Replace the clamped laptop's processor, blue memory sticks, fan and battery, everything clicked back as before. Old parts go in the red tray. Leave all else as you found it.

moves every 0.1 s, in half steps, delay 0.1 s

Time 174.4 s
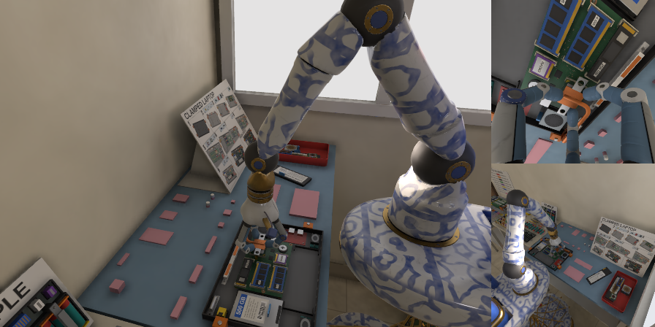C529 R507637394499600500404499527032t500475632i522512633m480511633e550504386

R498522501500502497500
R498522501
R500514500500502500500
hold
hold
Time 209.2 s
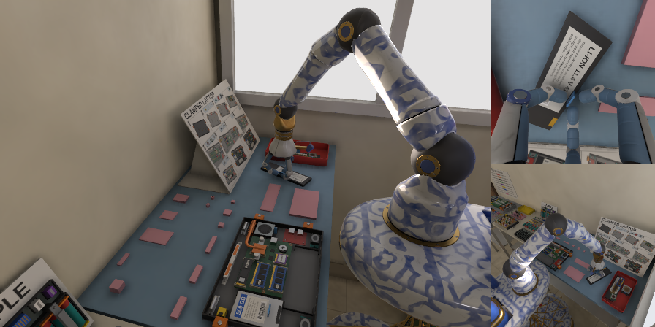C529 R532641484501600500436501423020t500481633i516509632m484509632e564517442

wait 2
Rt500505500i496497500m504498500
hold
Rt500505500i496497500m504498500
Rt500504500i496498500m504498500
Rt500504500i496498500m504498500
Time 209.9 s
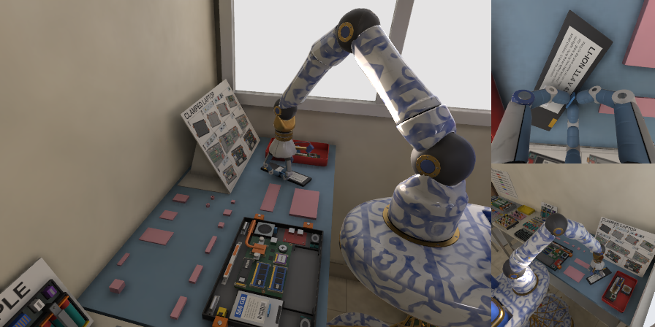C529 R532642484501600500436501423011t500487633i512507632m488507633e564517442

Rt500499500i496498500m504497500
Rt500499500i496497500m504497500
Ri495497500m500500499
Ri495497500m499501500
Rt500508495i491495492m510494492
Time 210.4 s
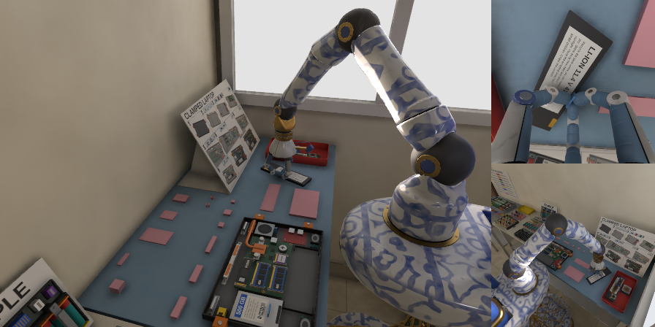C529 R532642484501600500436501423004t500487633i506504634m492505633e564517442

Rt500515488i483490481m520489482
Rt500520483i478487472m525486474
Ri478487474
Rt500519485i478486474
hold
hold
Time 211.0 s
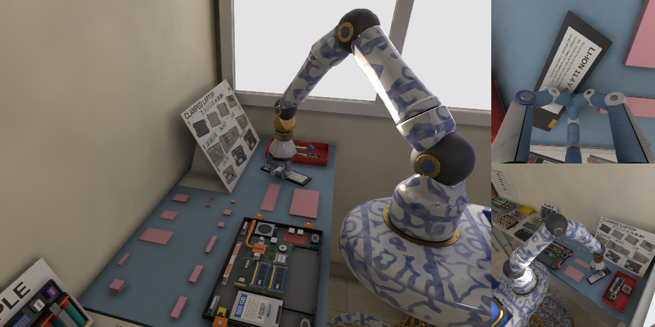C529 R532642484501600500436500423000t500489632i505504632m494504632e564517442

R500488500t500519484
R500478500
R500474500
R500476500
R500484500
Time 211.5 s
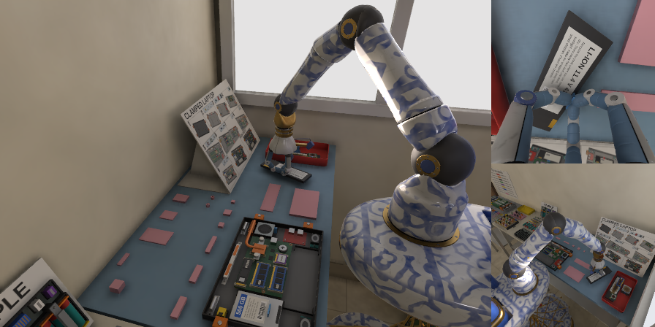C529 R532637484501600500436500423000t500489632i505504632m494504632e566515440

hold
hold
hold
R500472482500512500500
R497446458500524500500
R495442424500532500500
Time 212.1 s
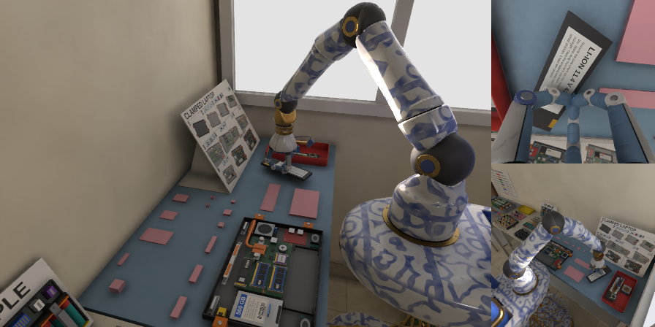C529 R531635483501600500434500425000t500489632i505504632m494504632e566513438

R491456398500534500500
R490470381500536500500
R491480378500534500500
R491488378499532498500
R492492377499532498500
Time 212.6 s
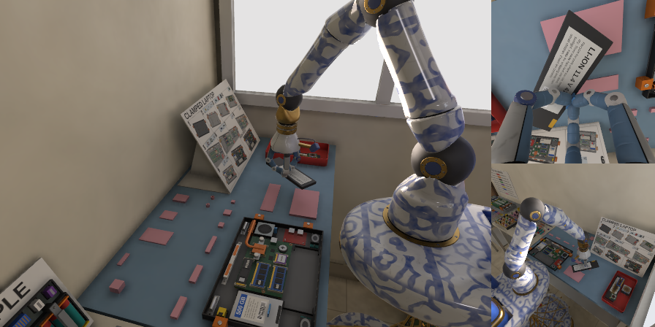C529 R529624453500600501413500451000t500489632i505504632m494504632e568498415

R491496375497532500500
R491498375498532501500
R489498377500530500500
R489498377499530498500
R492500377497530500500
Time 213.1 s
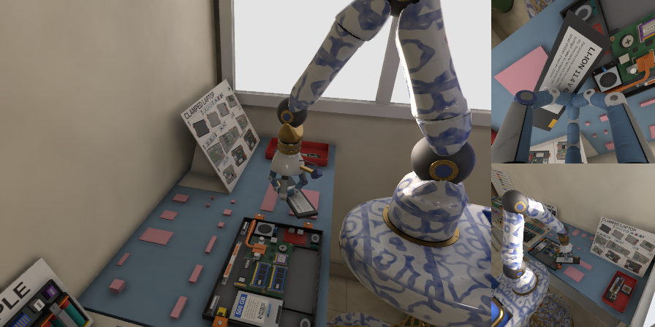C529 R527623421499600502402500478000t500489632i505504632m494504632e570494399

R492500377498530501500
R494498376498530501500
R496502376497530500500
R501514385497532500500
R504530398498532501500
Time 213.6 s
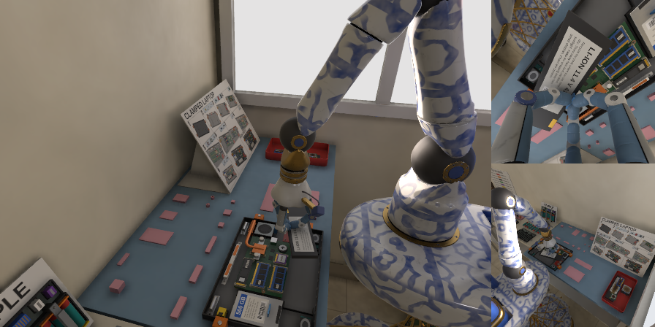C529 R525624392499600502400499503000t500489632i505504632m494504632e571493388

R504550432498528501500
R503560466497522500500
R501542489499514498500
R500516497
hold
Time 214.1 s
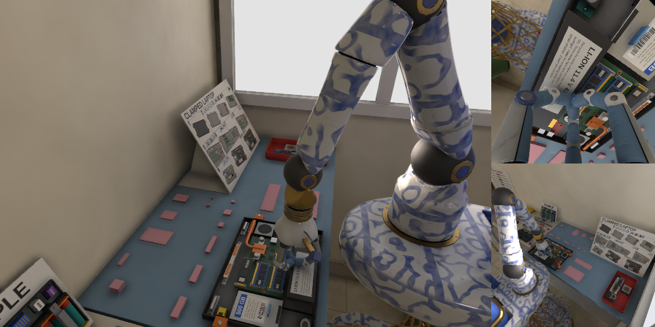C529 R526635376499600502403499526000t500489632i505504632m494504632e560498379

hold
R499514498
R499528498
R499530498
R500520500
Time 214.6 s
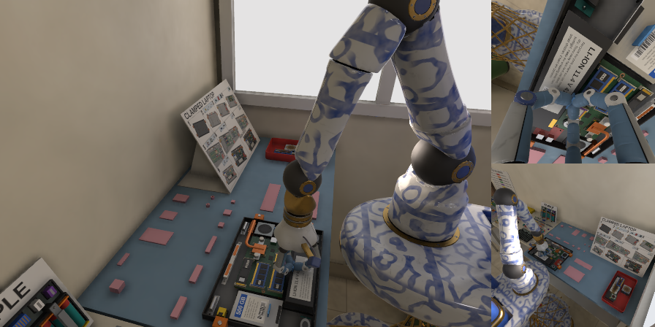C529 R526639376499600502403499526000t500489632i505504632m494504632e555501378

hold
R500502500
hold
hold
R500502500500502500500t500510493i487492489m514492489
Rt500500501i499500500m501500500
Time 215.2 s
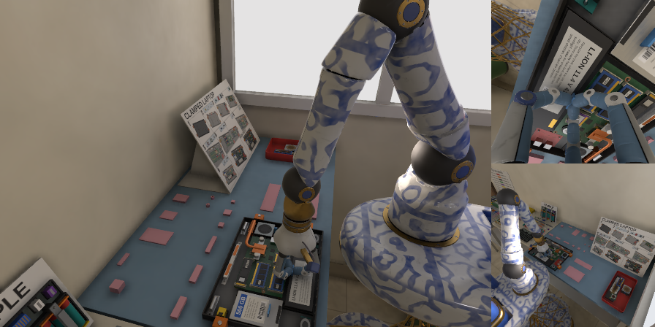C529 R526641376499600502404499527000t500489632i505504632m494504632e554502378

R500502500500500500500t500499500i501500500m499500500
Rt500498500i501501500m499501500
Rt500498499i501501499m498501499
Rt500497500i502501500m498501500
Rt500491500i509505500m492505500
Rt500489501i510505500m491505501
Rt500490501i511506501m491505501
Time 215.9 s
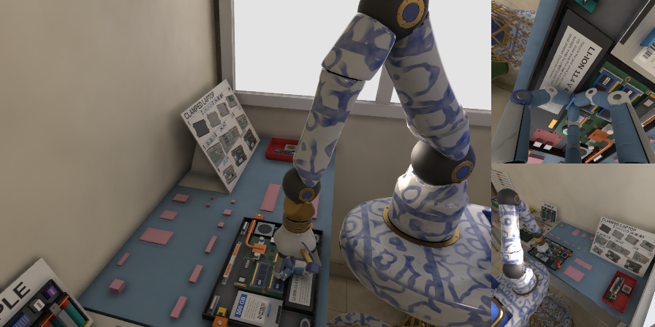C529 R526641376499600502404499527013t500482632i510506632m489507631e554502378

Rt500494501i508504501
Ri506503501m496502501
Ri504503501
Rt500500501i503503502m499500501
Rm500499501
Rt500501501i502503502
Rt500502501i501503502
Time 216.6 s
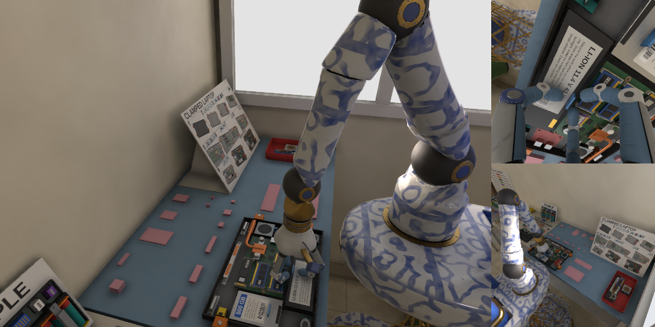C529 R526641376499600502404499527027t500477633i519510632m482510633e554502378

Rt500502501m500499501
Rt500502501i500503502
Rt500502501m501499500
hold
Ri500503502
Ri499503502
hold
Rt500498500i501504502m499501500
R498490501t500491501i507508502m493505500
R498470501t500484503i513512502m488508500
R498446501t500485507i517513507m485509507
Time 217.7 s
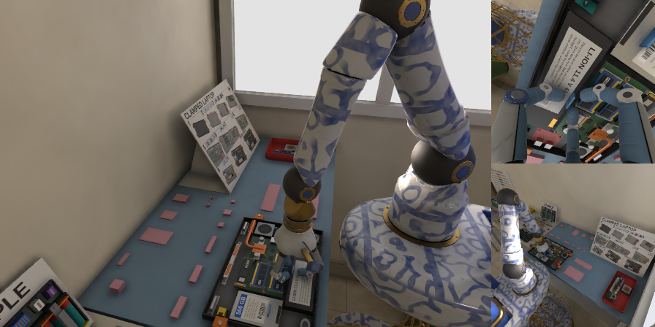C529 R526640376499600502404499526029t500476633i519511634m481511633e555501378

R498428501t500485512i515507511m486508512
R497418503499500498500t500492509i508502509
R495414504t500497504
R494418502499500498500m499500502
R496424501499500498500
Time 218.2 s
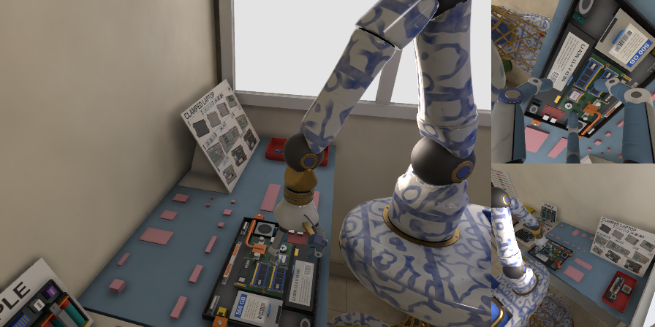C529 R525619376499600501404499527070t500457646i538522645m463522645e576491383

R498448501i500499500
R498478501499500498500
hold
hold
hold
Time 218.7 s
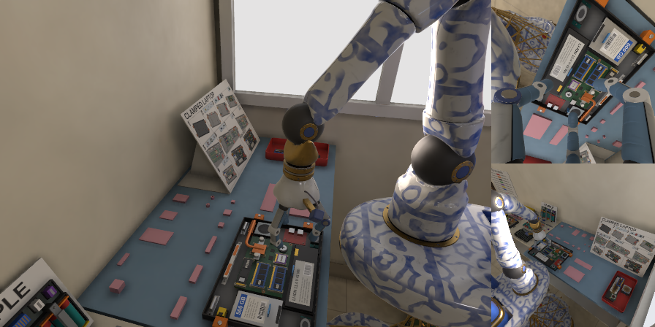C529 R525611377500600500404500526070t500457645i538522645m463521646e581490385

hold
hold
hold
hold
hold
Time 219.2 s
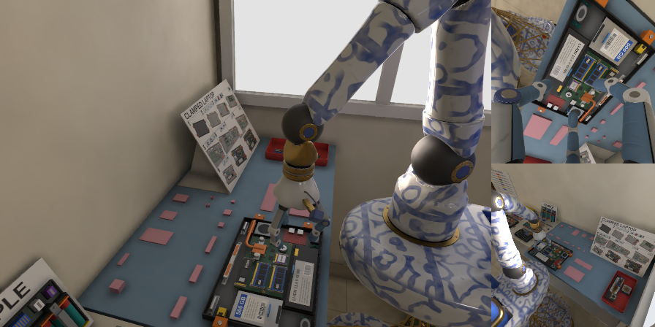C529 R525611377500600500404500527070t500457645i538522645m463521646e581490384

hold
hold
hold
hold
hold
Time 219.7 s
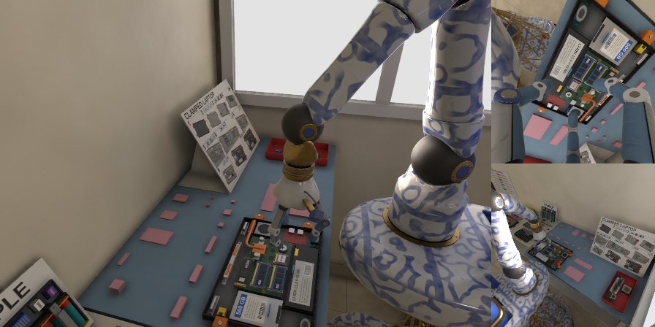C529 R525611377500600500404500527070t500457645i538522645m463521646e581490384

done
